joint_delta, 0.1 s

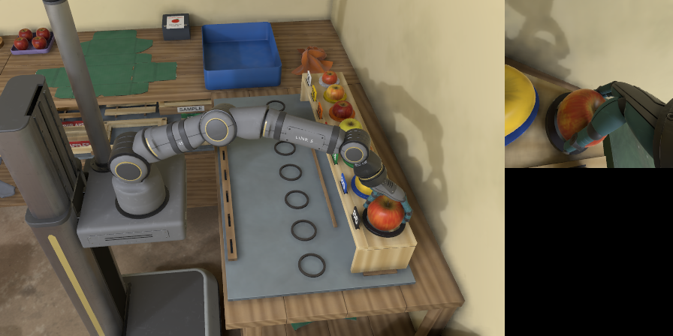R joints 5 57 -27 42 16 48 11, 686 -182 160, 0 0 -100, 86 -50 0, 81, tips 12 -11 103, 18 88 104, 3 85 106. Torso joints 513. Base. Camera 282 -873 1028, 7 71 -70, 99 -10 0

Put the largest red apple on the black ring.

R499504502510501484500489t500528504i499483503m500488500
